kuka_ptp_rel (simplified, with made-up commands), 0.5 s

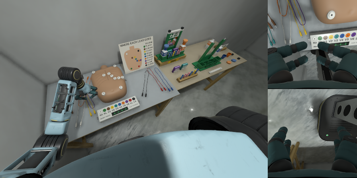R joints -44 7 0 59 -164 19 76, -51 -289 615, -5 0 -100, -5 100 0, 112, tips 19 -66 131, 19 66 131, -19 66 131, -19 -66 131. L joints 25 13 -21 97 23 -115 114, 474 183 1002, 0 0 -100, 0 -100 0, 19, tips 19 18 109, 19 -18 109, -19 -18 109, -19 18 109. Torso joints 862. Base. Head -17 58. Camera 118 -17 1548, 51 -15 -85, -28 -96 0

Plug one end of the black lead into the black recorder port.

R: PTP_REL {A1 -0.13, A2 -0.20, A3 0.17, A4 0.15, A5 -0.33, A6 -0.01, A7 0.08}
L: PTP_REL {A1 -0.10, A2 0.12, A3 0.14, A4 0.12, A5 0.09, A6 0.03, A7 -0.10}
SET_base({forward 51.9, left -141.0, turn_left -10.63})
